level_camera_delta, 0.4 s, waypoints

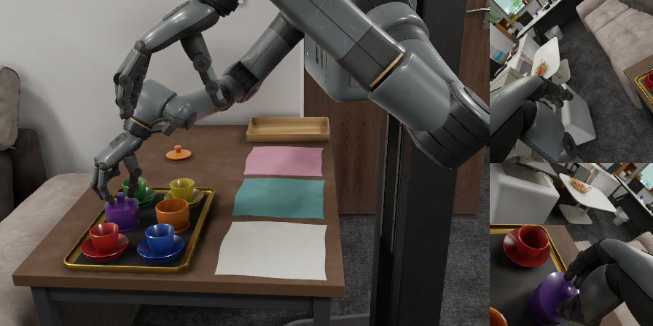R -294 504 1067, -1 100 -1, -88 -1 -48, 29, tips 17 23 123, 26 69 124, 6 68 125, -13 42 59. L -103 196 701, 0 100 0, 100 0 9, 96, tips 17 13 122, 29 -106 123, 6 -107 125, -18 -107 121. Base. Camera 584, -2 38 92, 100 4 0

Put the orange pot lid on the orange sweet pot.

R500500500500500500512t500495500i500507501m500508500r500498507 B500500500
